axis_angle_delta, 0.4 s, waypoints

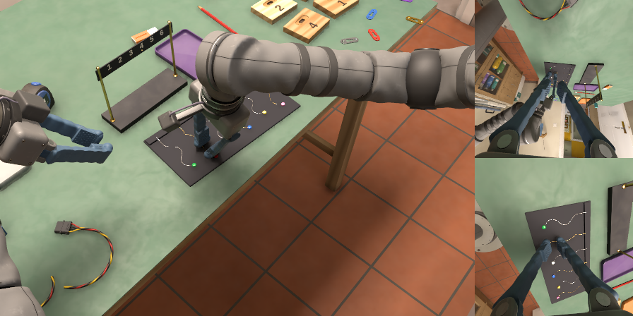R 577 -56 23, 24 -3 -97, 96 -12 24, 12. L 622 132 165, -16 -62 -77, 97 -24 0, 14. Camera 176 349 748, 38 -46 -80, -77 -64 1

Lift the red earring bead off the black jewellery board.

right position: -1.6 0.2 -0.1; rotation: -0.30 0.95 0.05 0.1; gripper: 1.3
left position: 0.0 0.0 0.0
